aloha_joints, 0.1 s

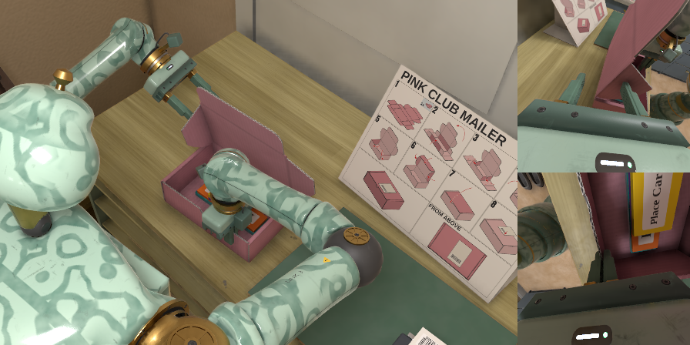R joints 82 16 -97 101 105 -98 28, 392 -15 54, 0 0 -100, 100 -2 0, 2. L joints 51 34 -27 76 133 -103 -35, 548 184 182, 5 -86 -50, -100 -6 -1, 64. Torso joints 383. Base. Camera -123 -482 1118, 50 38 -78, 61 -79 0
[0.889, 0.601, -0.467, 1.318, 2.327, -1.796, -0.604, 0.58, 1.430, 0.276, -1.700, 1.767, 1.840, -1.712, 0.497, 0.02, 0.383, 0.000, 0.000, 0.000]

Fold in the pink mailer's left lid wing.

[0.924, 0.538, -0.504, 1.291, 2.308, -1.799, -0.604, 0.59, 1.430, 0.264, -1.703, 1.760, 1.842, -1.718, 0.485, 0.00, 0.383, 0.000, 0.000, 0.000]
